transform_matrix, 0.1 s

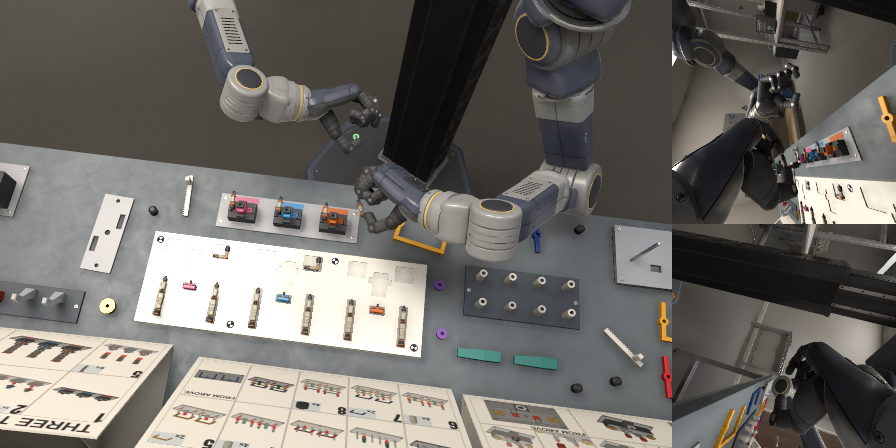R 247 37 93, 1 88 -47, -100 3 4, 19, tips 16 23 107, 17 71 108, 6 44 74, -10 40 66, -21 39 60. L 386 108 144, 51 -49 -71, 60 79 -11, 12, tips 17 -28 107, 18 -65 108, 6 -45 63, -10 -43 56, -22 -42 51. Base. Camera 705 274 1006, -30 -19 -93, -60 80 2
right matrix: -0.052 -0.999 0.008 0.247 -0.473 0.032 0.880 0.037 -0.879 0.042 -0.474 0.093; gripper: 0.019; thumb: 0.016 0.023 0.107; index: 0.017 0.071 0.108; middle: 0.006 0.044 0.074; ring: -0.010 0.040 0.066; little: -0.021 0.039 0.060
left matrix: -0.615 0.603 0.508 0.386 0.370 0.790 -0.490 0.108 -0.697 -0.113 -0.709 0.144; gripper: 0.012; thumb: 0.017 -0.028 0.107; index: 0.018 -0.065 0.108; middle: 0.006 -0.045 0.063; ring: -0.010 -0.043 0.056; little: -0.022 -0.042 0.051
base: 0.000 0.000 0.000

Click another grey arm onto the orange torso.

right matrix: -0.052 -0.999 0.008 0.247 -0.474 0.032 0.880 0.036 -0.879 0.042 -0.475 0.093; thumb: 0.016 0.024 0.107; middle: 0.006 0.044 0.073; ring: -0.010 0.041 0.065
left matrix: -0.508 0.703 0.497 0.382 0.403 0.705 -0.584 0.102 -0.761 -0.096 -0.642 0.132; gripper: 0.000; thumb: 0.017 -0.035 0.103; index: 0.019 -0.056 0.105; middle: 0.006 -0.044 0.064; little: -0.022 -0.041 0.051
